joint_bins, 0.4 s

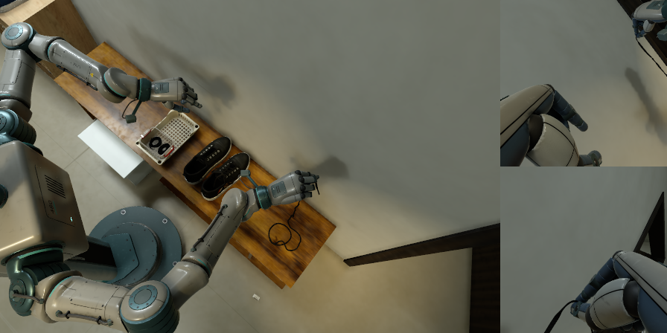R joints 120 35 38 91 -28 71 -65, 765 -221 1030, 88 -14 -45, 45 -7 89, 0, tips 17 45 123, 17 55 121, 7 35 74, -8 29 64, -17 31 57. L joints 89 76 98 134 -123 -56 74, 544 137 1007, 48 -16 -87, -82 28 -50, 13, tips 15 -25 122, 15 -70 123, 6 -36 87, -9 -31 79, -18 -32 70. Torso joints 732. Camera 466 -383 1849, 18 31 -94, 91 -42 4

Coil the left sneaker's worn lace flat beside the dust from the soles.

141 132 132 131 142 117 119 0 128 128 128 128 128 128 128 128 128 128 128 128 128 128 128 125 128 128 128 124 129 129 37 128 128 128 128 128 128 128 128 128 128 128 128 128 128 128 101
